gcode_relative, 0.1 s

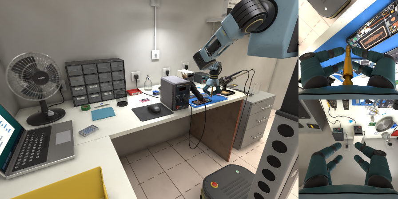R 475 -218 1172, 57 0 -82, 0 100 0, 30, tips 18 -23 131, 19 23 131, -19 23 131, -19 -23 131. L 417 -44 789, 0 0 -100, 60 80 0, 13, tips 19 14 109, 19 -15 108, -19 -12 108, -19 11 108. Base. Camera -335 847 1214, 83 -41 -39, -45 -89 -2

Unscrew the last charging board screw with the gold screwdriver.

T1 G91 G1 X0.0 Y0.0 Z0.0 A0.0 B0.0 C0.0 S29.9
T2 G91 G1 X-4.3 Y-1.5 Z-0.1 A-0.1 B-0.2 C-12.6 S12.4
